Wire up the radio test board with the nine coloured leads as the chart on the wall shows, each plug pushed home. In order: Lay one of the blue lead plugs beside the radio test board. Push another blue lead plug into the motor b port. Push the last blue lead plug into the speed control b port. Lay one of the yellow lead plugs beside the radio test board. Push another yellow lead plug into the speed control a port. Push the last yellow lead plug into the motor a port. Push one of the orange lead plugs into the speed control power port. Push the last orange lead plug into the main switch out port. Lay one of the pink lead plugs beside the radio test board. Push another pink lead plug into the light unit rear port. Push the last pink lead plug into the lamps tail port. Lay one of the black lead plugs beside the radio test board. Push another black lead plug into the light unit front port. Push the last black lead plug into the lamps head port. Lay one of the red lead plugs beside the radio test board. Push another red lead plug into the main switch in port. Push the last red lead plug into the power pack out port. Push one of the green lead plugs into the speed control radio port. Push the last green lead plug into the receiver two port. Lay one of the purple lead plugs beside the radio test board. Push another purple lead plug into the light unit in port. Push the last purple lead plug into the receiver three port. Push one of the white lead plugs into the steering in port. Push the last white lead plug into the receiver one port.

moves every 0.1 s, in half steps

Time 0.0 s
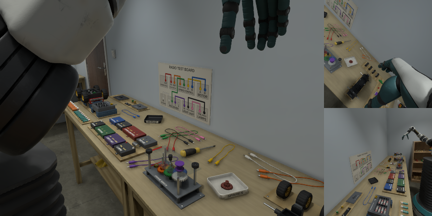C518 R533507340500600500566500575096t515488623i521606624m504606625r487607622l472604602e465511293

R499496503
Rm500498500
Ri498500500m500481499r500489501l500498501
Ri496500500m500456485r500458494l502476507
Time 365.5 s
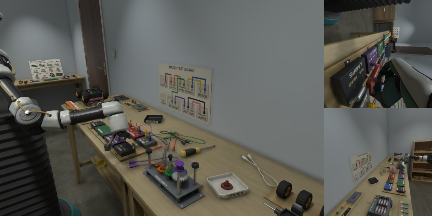C518 R453618492543567561422494562000t517536606i518557608m507545563r490543556l478542551e376573439

R495522503519502489500
R495524503517502490500
R496510502
R496502502
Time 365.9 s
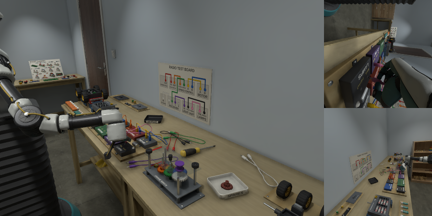C518 R453622493547558566422493562000t517536606i518557608m507545563r490543556l478542551e374575439

Rt503513492i503488492
Rt503515491i503486491
Rt504518489i504483489
Rt504520487i504482487
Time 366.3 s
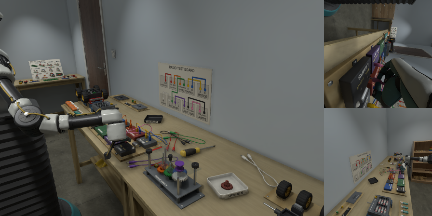C518 R453622493547558566422493562000t517536606i518557608m507545563r490543556l478542551e374575439

R497498499t504523484i505479484
Rt504524483i505478483
R496498497
R496498497
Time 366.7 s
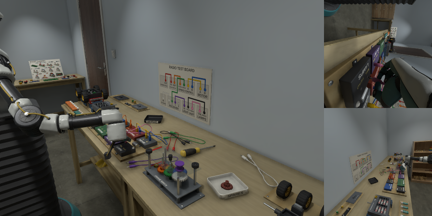C518 R453622493547558566422493562000t517536606i519557608m507545563r490543556l478542551e374575439

R497500495
R497500493
R495500489
R494500487
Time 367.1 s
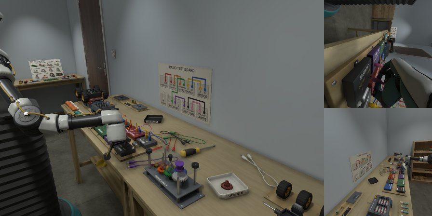C518 R453622491547558566422493562000t517537606i519557608m507545563r490543556l478542551e374574438

R494498492t504522484i505479484
R492498493t504518488i504482488m500500499r500500499
R488498494t504520486i505480486
R487498495t504523484i505478484
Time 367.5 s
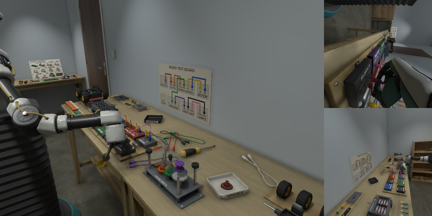C518 R452622490547558566422493562000t517536606i518557609m507545562r490543555l478542551e374574437

Rt504524482i506477482
Rm500500501
R493498499
hold
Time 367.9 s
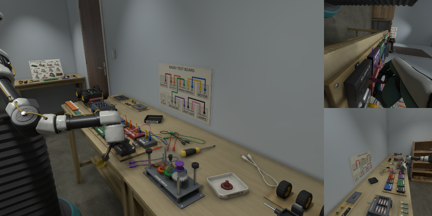C518 R451622490547558566422493562000t517536606i518557609m507545563r490543555l478542551e373574436

hold
hold
hold
R492500497
R491502495500500500500
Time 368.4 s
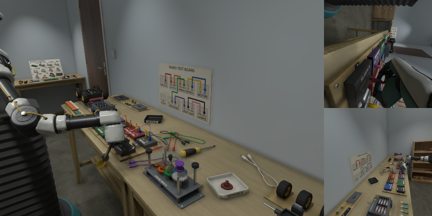C518 R451622490547558566422493562000t517536606i518557609m507545563r490543555l478542551e373574436

R491506495502500499500
R494510496504500498500
hold
hold
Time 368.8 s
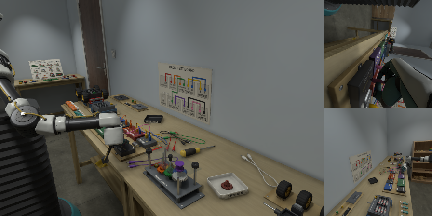C518 R451624490548556568421493562000t516536606i518557609m507545563r490543555l478542551e373574436

hold
hold
hold
hold
R496504500
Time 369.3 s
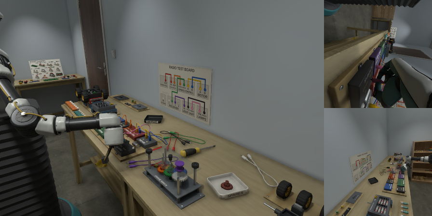C518 R451624490548556568421493562000t516536606i518557609m507545563r490543555l478542551e373574436

R497508499
R497514499
R499518498
R499518498
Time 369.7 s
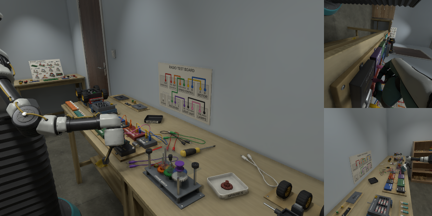C518 R451625490548555568421493561000t516537606i518557609m507545563r490543555l478542551e374575438

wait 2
Rt507523484
hold
R497504499
R495500498
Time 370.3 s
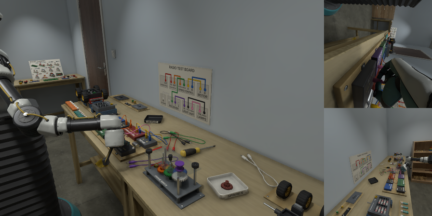C518 R451625490548556568421493561000t516537606i518557609m507545563r490543555l478542551e374575438

R495494498
R493490499
R493488499
hold
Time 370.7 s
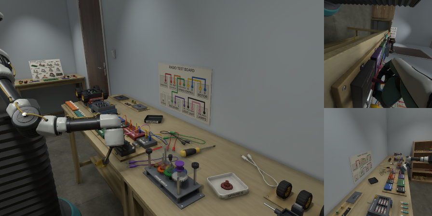C518 R451625490548556567422493562000t518536607i518557609m507545563r490543555l478542551e373575437

R493494499
R495498498
R495500498
hold
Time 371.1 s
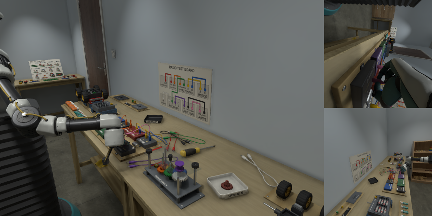C518 R451625490548556568422493562000t518536606i518557609m507545563r490543555l478542551e373575437

hold
Rt503513492i503487492
R495498498t501500500i500499500
R495496498t500498500i500502500
Rt500496501i499504500
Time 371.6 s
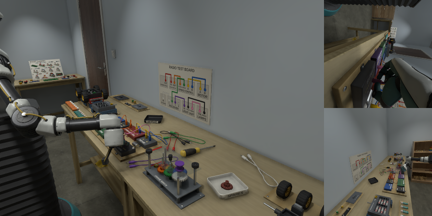C518 R451625489548556567422493562002t518535607i518559609m507545563r490543555l478542551e373575437

Rt500493501i499507499m500499503r500499502l500499501
R496496502t500496500i500506499m500499507r500498506l501498504
Ri500502499m500498507r500499504l501499503
R492488493m500500506r500497504l501499505
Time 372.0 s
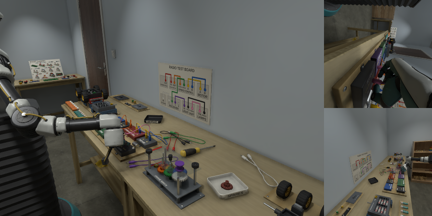C518 R451625489548556567422493562009t518530607i518564608m507543570r490542560l478541554e373575437

R483474479m500500504r500499505l500500503
R484454470m500501503l500500503
R492436470r500501503l500500502
R510418475500498500500r500500502
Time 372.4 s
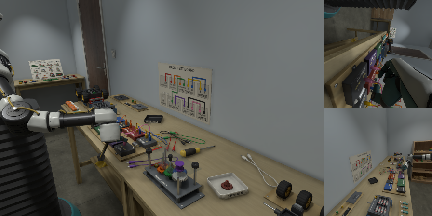C518 R449616484548557567422493562009t518530607i518564608m507544573r490541565l478540558e371568429

R530400479
R543392484496502502500
R548402488493508508500l501499501
R548418495485518516500
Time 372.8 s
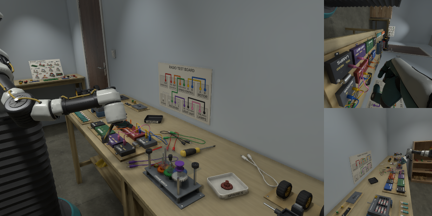C518 R458597480547561564424492564009t518530607i518564608m507544574r490540566l479540559e376560429

R552432502477528526500
R550446507471538532500
R549460510470548534500
R546470509469554533500
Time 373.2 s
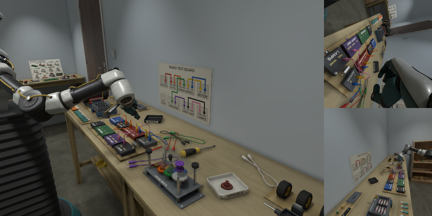C518 R469588480545581537446492584009t518530607i518564608m507544574r490540566l479539559e383559438

R543478511472558529500
R542486513475560526500
R542492513479564521500
R539494512484566517500
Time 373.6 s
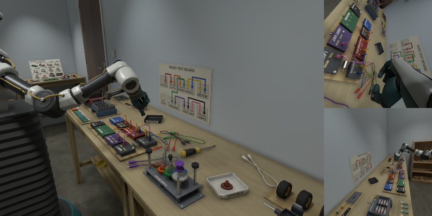C518 R476586481540591509480499598009t518530607i518564608m507544574r490540566l479539559e389561450

R538496511485568511500
R538496511490568507500
R540498510495570503500
R537498509498568496500
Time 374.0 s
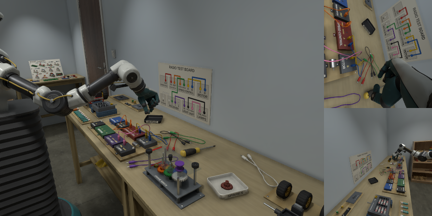C518 R486586482530594483532506594009t518530607i518564608m507544574r490540566l479539559e391564460

R535500508501564493500
R529500506503554492500
R524500504505544491500
R517498503505532491500
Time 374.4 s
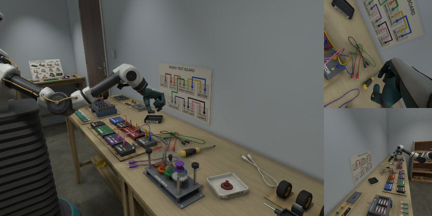C518 R492586483527593476564502577009t518530607i518564608m507544574r490540566l479539559e391567467

hold
hold
hold
hold
hold
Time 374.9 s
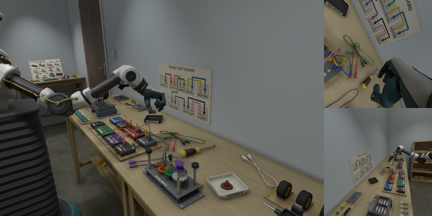C518 R493586483528593475567500575009t518530607i518564608m507544574r490540566l479539559e391568468

B505499500
B513498500
B522496500
B529494500
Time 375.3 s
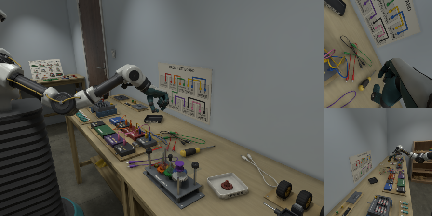C518 R498586485528593475566500575009t518530607i518564608m507544574r490540566l479539559e395568470

B536492500
B541492500
B544491500
B545491500
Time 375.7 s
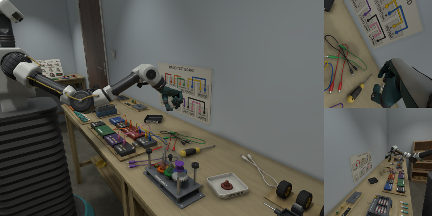C518 R515586493528593475567500575009t518530607i518564608m507544574r490540566l479539559e411568477

B543491500
B540492500
B536493500
B529495500
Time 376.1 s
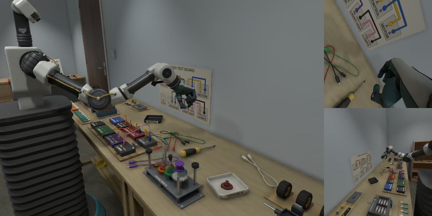C518 R531586499528593475567500575009t518530607i518564608m507544574r490540566l479539559e427569484

B521496500
B512497500
hold
hold
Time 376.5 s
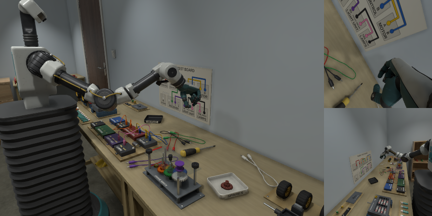C518 R535586501528593475567500575009t518530607i518564608m507544574r490540566l479539559e433569486

hold
hold
hold
hold
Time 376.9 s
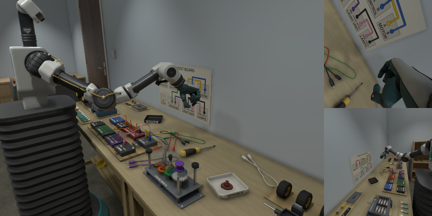C518 R534586501528593475566500575009t518530607i518564608m507544574r490540566l479539559e433568486

hold
hold
hold
hold
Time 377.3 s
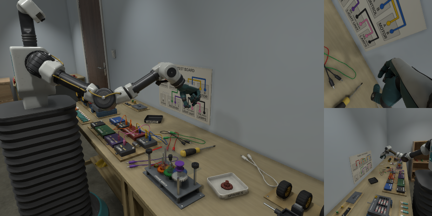C518 R534586501528593475567500575009t518530607i518564608m507544574r490540566l479539559e433568486

hold
R498522501
R498550501
R496580502
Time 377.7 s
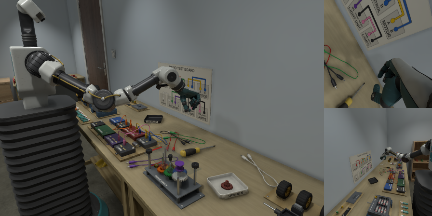C518 R535593501528593475567500575009t518530607i518564608m507544574r490540566l479539559e432570486

R497592504502500499500
R497600504
R499596503
R499588503
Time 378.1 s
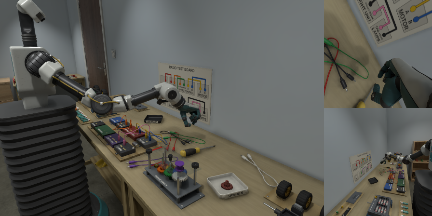C518 R535613501528593476567500575009t518530607i518564608m507544574r490540566l479539559e428576487

R499574503
R498556501
R496544502497502499500
R496522502
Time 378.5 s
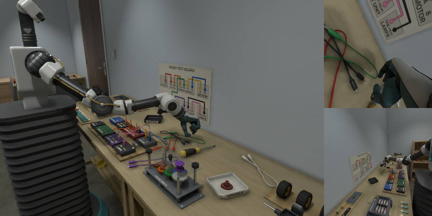C518 R535625502528593475567500574009t518530607i518564608m507544574r490540566l479539559e428578490

hold
hold
hold
hold
R476514520
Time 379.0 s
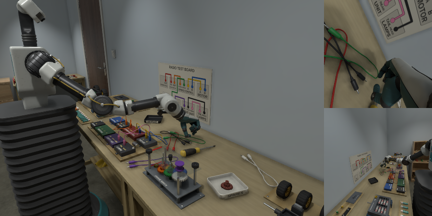C518 R535626502528593474567500574009t518530607i518564608m507544574r490540566l479539559e427578491

R458530538502498499500
R447542547
R458532538
R472530525
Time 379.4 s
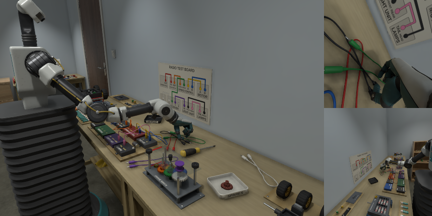C518 R527634510528593475567500575009t518530607i518564608m507544574r490540566l479539559e420586490

R490524507
R512512488
R527502474
R531498467
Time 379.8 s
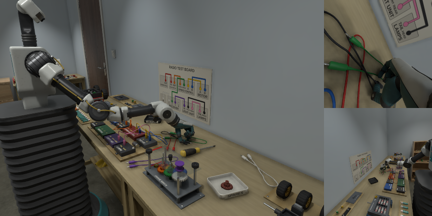C518 R530636507528593475567500575008t518531606i518564608m507544574r490540566l479539559e422585492

R525498473
R514498482500500500500
R504500494
R492498506
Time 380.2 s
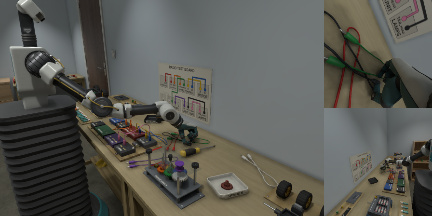C518 R533637504528593475567500575008t517531606i518564608m507544574r490540566l479539559e426580493

R484498512
R484498512
hold
hold
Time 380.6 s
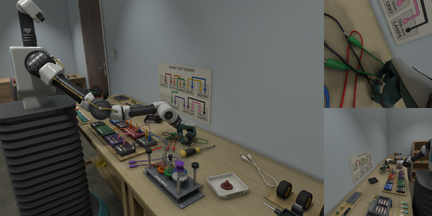C518 R531637506528593475567500575009t517530607i518564608m507544574r490540566l479539559e424583493

hold
hold
hold
hold
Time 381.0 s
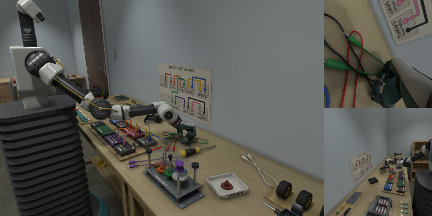C518 R531637506528593476567500575009t517530607i518563608m507544574r490540566l479539559e424583493

hold
hold
hold
R497500499t500505500i501495500
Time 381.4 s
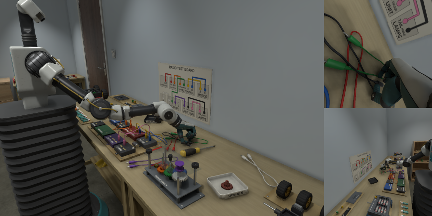C518 R531637506528593476567500575009t517530607i518563608m507544574r490540566l479539559e424583493

R497504499
R496504500
Ri499500500
Rt500501500i500501500
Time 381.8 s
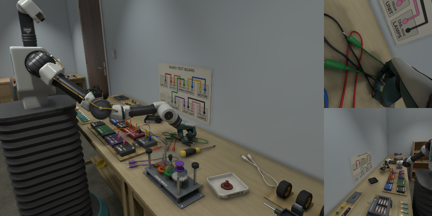C518 R531637506528593476567499575002t517535607i518561607m507544574r490540566l479539559e424583493

Rt500502500
Rt501503497i501494498r500500499l500500499
Rt500502500i500496501r499500500l500500501
Rt500500501i500501501l500500501
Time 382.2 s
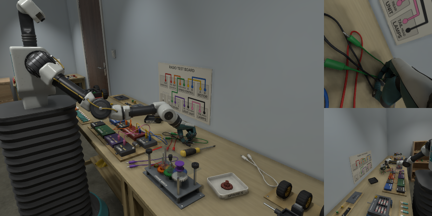C518 R531637506528593476567499575001t518536606i518560607m507544574r490540566l479539560e424583493

Rt501508496i502492497m500500499r500500499l500500499
R495500498t502518488i503484490m500500497r500500497l500500497
R495496498t504523483i505478485l501500497
R493488499m500500497r500500497l501501497
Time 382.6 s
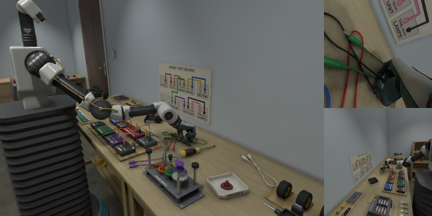C518 R531637506528593476567500575000t518543602i520554604m507544571r490540563l479539557e424583493

R497474499t503516490i503484491m500500497r500500497
R497462499t502512493i502488494m500500497r500500497l500500498
R497460499t503514492i503487492m500500497r500500497l500500498
R496470502t500500503i500498502m499499506r500500505l500499505
